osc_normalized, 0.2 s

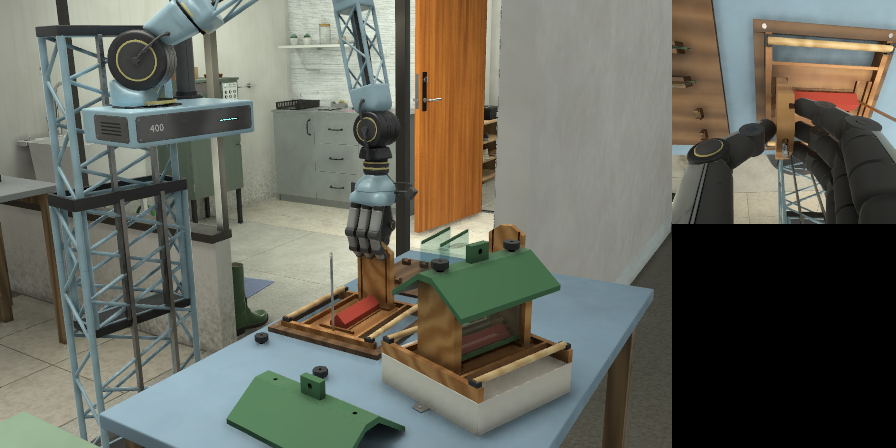R 525 273 148, 2 -6 -100, 12 -99 6, 18, tips 0 -22 175, 30 19 178, 0 19 178, -30 19 178. Base. Camera 1483 -933 609, -65 72 -25, 75 66 -3

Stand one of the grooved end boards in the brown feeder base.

[0.001, 0.001, 0.111, 0.000, 0.000, 0.000, 0.52, 0.000, -0.056, 0.006, 0.000, 0.043, 0.000, 0.000, 0.033, 0.000, 0.000, 0.033, 0.000, 0.000, 0.000, 0.000]
